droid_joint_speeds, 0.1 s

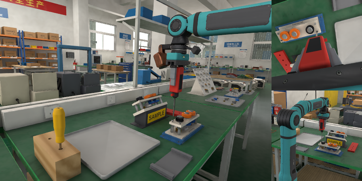R joints 20 -3 94 0 89 1, 591 -192 249, 0 0 -100, 36 93 0, 42. Camera 500 513 340, 36 -91 -19, -93 -37 4

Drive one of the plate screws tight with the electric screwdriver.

[-0.03, -0.02, 0.02, 0.00, 0.00, 0.03, 0.71]
